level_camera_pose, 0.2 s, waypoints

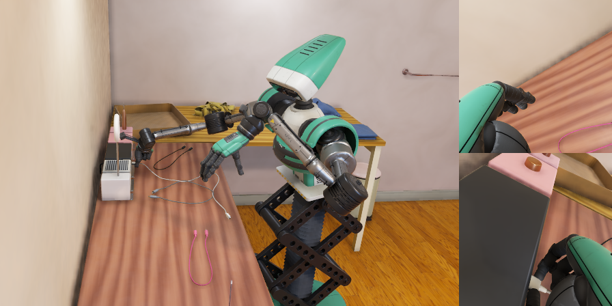R -361 865 1862, -22 98 4, -9 -6 99, 4, tips 18 34 107, 18 59 108, 6 46 61, -10 44 55, -23 43 50. L 18 574 1219, 0 100 0, 94 0 33, 96, tips 15 12 123, 21 -106 124, 4 -106 125, -12 -107 122, -28 -104 102. Base. Camera 893, 3 38 92, 100 -7 0
R410716716478598504491494599004t500500500i500500500m500500500r500500500l500500500 L505643555500600500594500533096t500500500i500500500m500500500r500500500l500500500 B500500500

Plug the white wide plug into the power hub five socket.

R410716716478598504491494599000t500504498i501495499
